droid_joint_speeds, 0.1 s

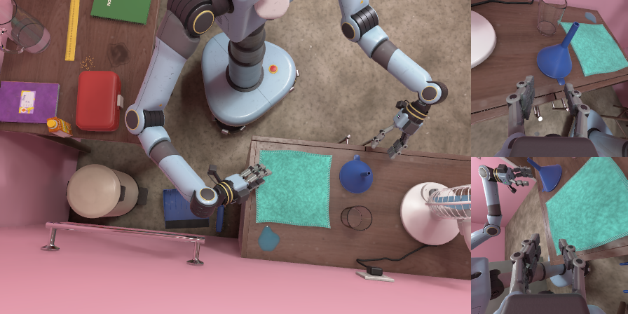R joints 19 53 92 107 -87 -8, 475 -344 931, 19 81 -56, 38 -59 -71, 36. L joints 48 -6 63 42 -87 -48, 658 23 867, 22 -73 -65, -87 -45 22, 56. Torso joints 379. Camera 497 -476 2055, -11 9 -99, 64 77 0

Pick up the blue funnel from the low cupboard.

[0.28, -0.45, -0.16, 0.12, 0.07, -0.29, 0.66, -0.08, -0.07, -0.04, 0.66, 0.42, -0.72, 0.47, 0.000]
